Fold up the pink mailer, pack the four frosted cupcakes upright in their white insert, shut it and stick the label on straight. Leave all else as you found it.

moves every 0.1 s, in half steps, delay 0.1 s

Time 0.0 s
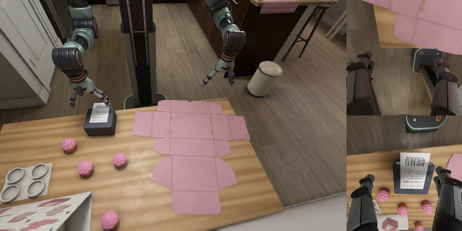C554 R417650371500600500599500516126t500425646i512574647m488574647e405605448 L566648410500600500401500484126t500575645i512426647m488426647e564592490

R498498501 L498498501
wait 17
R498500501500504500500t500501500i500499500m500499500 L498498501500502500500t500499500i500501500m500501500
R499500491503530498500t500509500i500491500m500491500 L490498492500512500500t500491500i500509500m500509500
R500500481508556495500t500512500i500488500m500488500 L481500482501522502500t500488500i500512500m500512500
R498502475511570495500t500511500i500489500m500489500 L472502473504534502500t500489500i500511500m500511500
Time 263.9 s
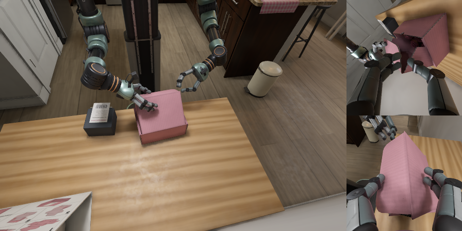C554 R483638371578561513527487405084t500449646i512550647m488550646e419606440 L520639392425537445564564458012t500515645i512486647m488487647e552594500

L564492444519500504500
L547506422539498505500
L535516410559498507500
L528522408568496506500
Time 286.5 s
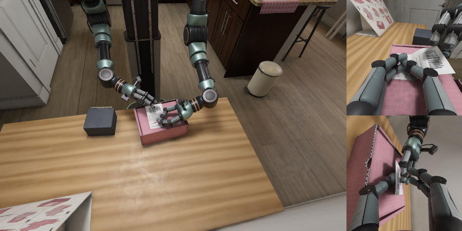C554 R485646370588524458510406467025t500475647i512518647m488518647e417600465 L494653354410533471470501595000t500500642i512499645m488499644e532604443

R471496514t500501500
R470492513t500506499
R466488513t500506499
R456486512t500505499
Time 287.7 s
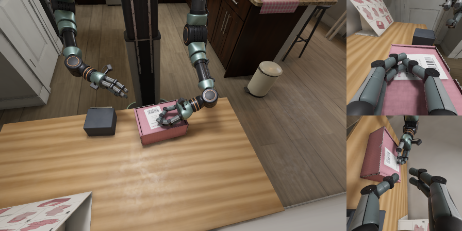C554 R453635375588524459511406468020t500480645i512518647m488518647e379589467 L494653354410533471470500595000t500505643i512497646m488499645e532604443

Lm500496502
Lm500495502
hold
hold
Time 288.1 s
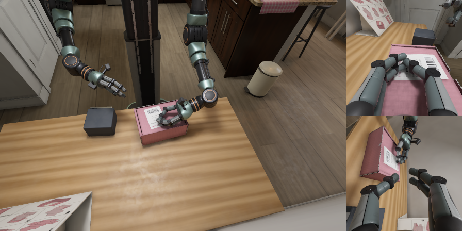C554 R452635375588524458510406468020t500480645i512518647m488518647e376588467 L494653354410533471470500595000t500505643i512497646m488499644e532604443

Lt500501500
R502502499
Lm500495502
Lt500501501
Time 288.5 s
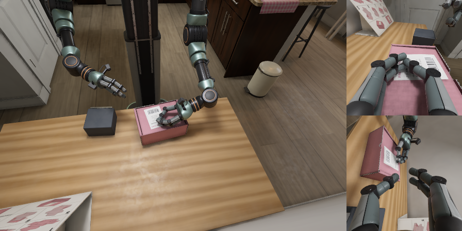C554 R452635375588524458510406468020t500480645i512518647m488518647e377588467 L494653354410533471470500595000t500505643i512497646m488499644e532604443

R500498500
Lt500502500
R500500500503500501500t500504500i500495500m500496500 Lm500494502
R502504499516496502500i500494500m500495500 Li500500499
R505508497529492500500t500504500m500495500 L501506502502502499500
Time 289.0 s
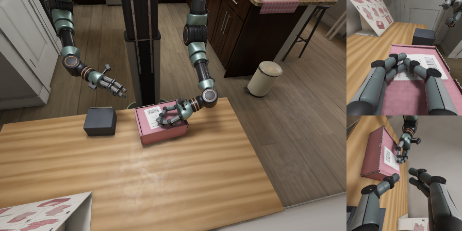C554 R453636375588526461511408463015t500483645i512515647m488516647e376588466 L494653354410533471470500595000t500506642i512497646m488498644e531604443

R508508495536492500500t500504500i500494499m500495500 L502506499502504499500t500501501i500501500
R513506494539492501500t500504500i500494499m500495500 L502506499501504497500
R519508492544490502500t500504500i500494500m500495500 L503504501501504497500
R526514492549490502500t500504500i500495500m500495500 L503504501502504499500
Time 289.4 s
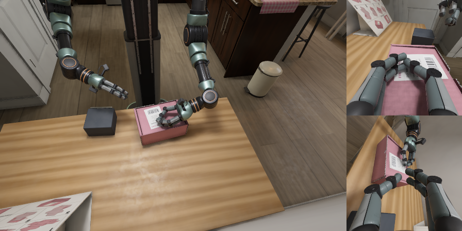C554 R455638374590535475514422439004t500487645i512508646m488510647e377592459 L494653354410534474472500596000t500507643i512497646m488498644e532603441

R533518493553490501500t500504500i500496500m500495500 L502506499500504500500
R538520492558488500500t500504500i500497500m500495500 L503506498500504500500
R539520491556488502500t500504500 L503504501500504500500
R541520490552490502500t500502499i500498499m500498499 L503504501501504497500
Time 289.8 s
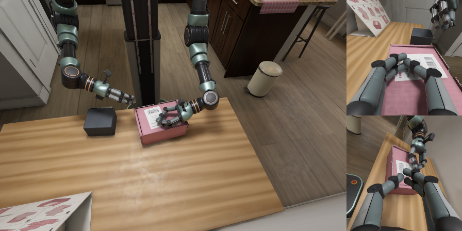C554 R462642373591540495519447417000t500492645i512505647m488505647e385598451 L494653354409534477475500597000t500507643i512497646m488499643e532603439

R542520494544490502500t500509495i500492496m500492496 L502504499501504497500
R541518497539492501500t500518490i500485492m500485492 L503506498499504498500
R540514495532494501500t500523486i500481490m500481490 L504506499500504500500
R540512495527494501500t500516491i500487493m500487493 L503504501
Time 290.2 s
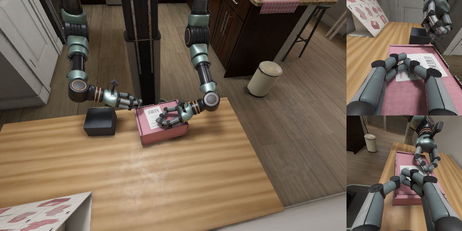C554 R470646371591539514525476406000t500496643i512501645m488501645e398604439 L494653354408534479478500598000t500507643i512497646m488499643e533602437

R539514498524494501500t500509496i500492497m500492497 L503504501501502497500
R538514499524494501500t500502499i500498499m500498499
R532510498520494501500t500497501i500502501m500502501
R528508499517496501500
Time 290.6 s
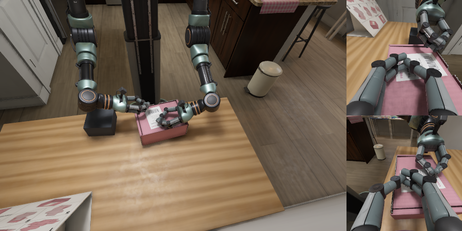C554 R479649371590535526530495405000t500495644i512502646m488502646e410606430 L494653354408534481479500598000t500507643i512497646m488499644e533601436

R517504501
hold
hold
R500500500
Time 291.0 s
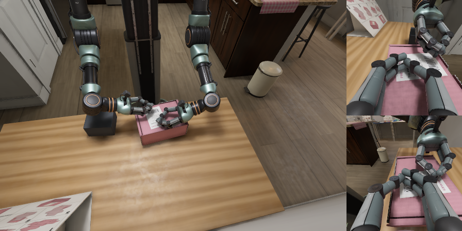C554 R481650371590534528530499405000t500494644i512503646m488503646e412606428 L494653354408534481479500598000t500507643i512497646m488499644e533601436

hold
R500500500
R500508500
R499516498
R502516499 L503502501
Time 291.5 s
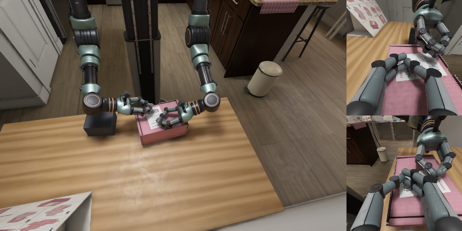C554 R481651371590534528530499405000t500494644i512503646m488503646e413606427 L494653354408534481479500598000t500507643i512497646m488498644e533602436

R503514501t500501500m500499500
R504510502
R505506504i500499500 L501500502
R508504504
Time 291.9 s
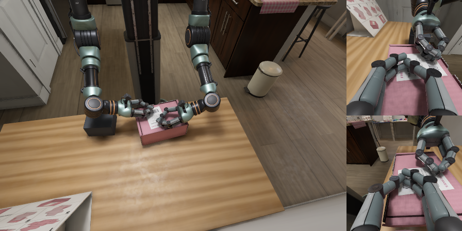C554 R482654370590534528530499405000t500494644i512503646m488502646e413606426 L494653354408534481479500598000t500507643i512497646m488498644e533602436

R508504504
R506504506 Lm500496502
R505504504m500501500
Lm500497502
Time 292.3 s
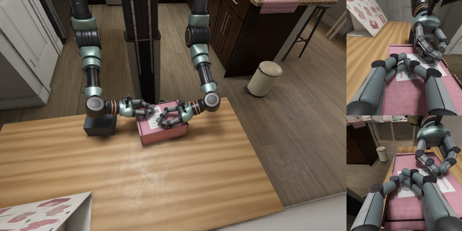C554 R483654371590534528530499405000t500494644i512502646m488501645e414606427 L494653354408534481479500598000t500507643i512497646m488497644e533602436

Lt500499500
hold
hold
R499490503t500497500i500502500m500504502 L499496503
R494476502t500487501i500514501m500516503 L497488507
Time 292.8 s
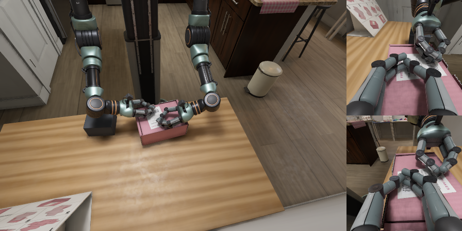C554 R483654371590534528530499405000t500494644i512502646m488502645e414606427 L494653354408535481479500598000t500506643i512497646m488497645e533602436

R484462498t500479501i500526501m500527502 L492482520500494500500m500499501
R472456497t500474501i500521500m500523500 L486482533498488501500
R456452498i500520500m500520499 L484492541498486501500m500501500
R439448495t500490500m500511499 L484502541500486500500t500499500
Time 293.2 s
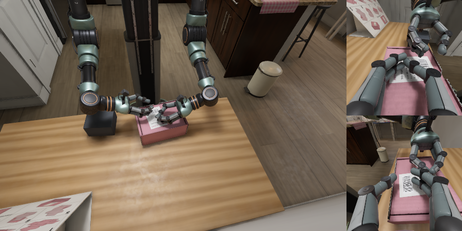C554 R477645370590534528530499405040t500469646i512526647m488527647e408606429 L492650359410535474473500596000t500506643i512497646m488495646e529605448

R427456491t500497500m500506500 L490510528
R419468489 L495516515m500501499
R427480491 L499516506t500499500
R441486493 L499512503
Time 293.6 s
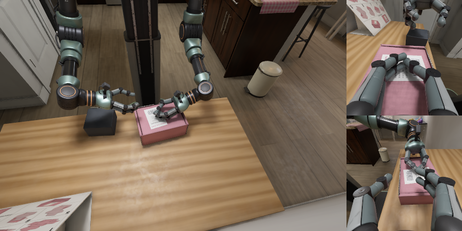C554 R463638368590534528530499405050t500466646i512532647m488533647e396603428 L491653363411535471469500595000t500506644i512497646m488495646e527605453

R455492496 Lm500501500
R464498500 L502504503500500500500
R479500501 L502504503
Lm500501500
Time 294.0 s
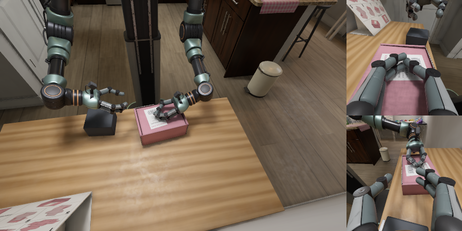C554 R453637367590534528530499405050t500466646i512533647m488533647e387600427 L491654363411534471469500595000t500506644i512497646m488496645e528605453

hold
hold
R501498502
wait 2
R501496502
hold
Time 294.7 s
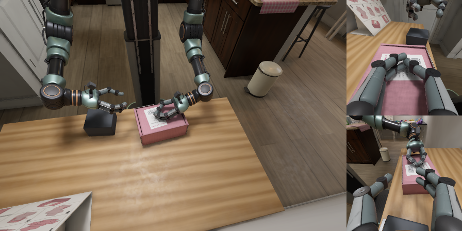C554 R453636367590534528530499405050t500466646i512533647m488533647e386600427 L491654363411534471469500595000t500506644i512497646m488496645e528605453

hold
hold
L503492505t500502501i500498500m500498501
L506478506t500513502i500487501m500487502
L513464508t500525502i500475501m500478501
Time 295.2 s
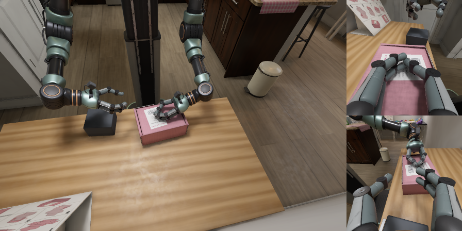C554 R453636367590534528530499405050t500466646i512533647m488533647e386600427 L491653363411534471469500595000t500507644i512496646m488495646e528606454

L522456515t500527500i500478500m500474500
R501498504 L538454525t500518500i500480500
L553452537
L566458550i500493500m500495500
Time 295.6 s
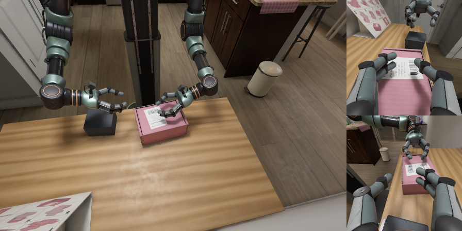C554 R453636367590534528530499405050t500466646i512533647m488533647e386600427 L497644367411535471469500595046t500533645i512472647m488470647e533606461

L572466558
L573476560
L567484554
L556490545
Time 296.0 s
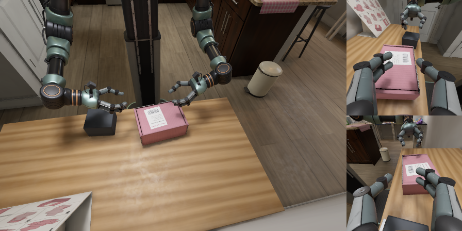C554 R453636367590534528530499405050t500466646i512533647m488533647e386600427 L512637378411535471469500595050t500535646i512467647m488467647e548604473

L542494535t500499500
L533498529
L525500524
L515500516
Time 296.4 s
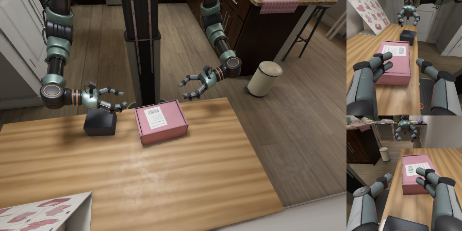C554 R453636367590534528530499405050t500466646i512533647m488533647e386600427 L521636385411535471469500595050t500534646i512467647m488467647e555601478

hold
hold
hold
hold
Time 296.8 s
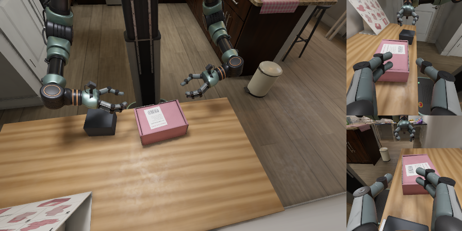C554 R453636367590534528530499405050t500466646i512533647m488533647e386600427 L523636387411534471469500595050t500534646i512467647m488467647e557600479

hold
hold
hold
hold
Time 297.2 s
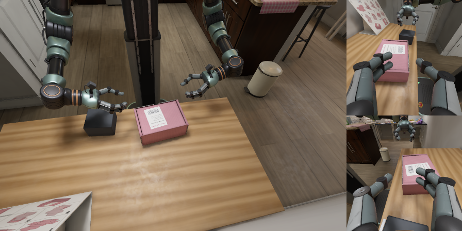C554 R453636367590534528530499405050t500466646i512533647m488533647e386600427 L523636387411534471469500595050t500534646i512467647m488467647e557600479

hold
hold
hold
hold
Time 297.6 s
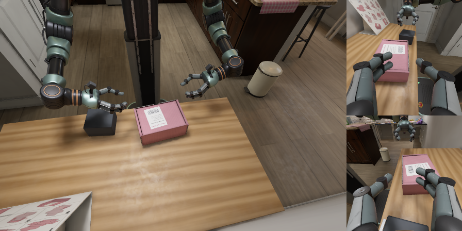C554 R453636367590534528530499405050t500466646i512533647m488533647e386600427 L523636387411534471469500595050t500534646i512467647m488467647e557600479

done
